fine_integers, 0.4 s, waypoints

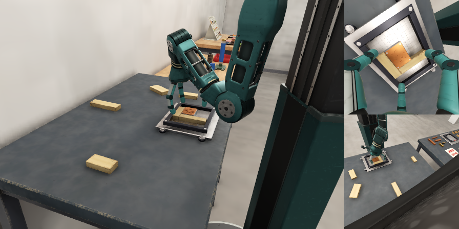R 220 -212 65, -24 10 -97, -17 98 14, 117, tips 0 -67 153, 57 33 152, -58 33 153. Camera 283 598 411, -1 -90 -44, -100 -1 5
21966,-21203,6550,2670,-28942,-1762,11668,0,-6699,15291,5739,3313,15237,-5774,3334,15268

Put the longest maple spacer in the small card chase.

21942,-21182,6909,2673,-28919,-1802,11853,0,-6747,15293,5761,3349,15232,-5874,3433,15268
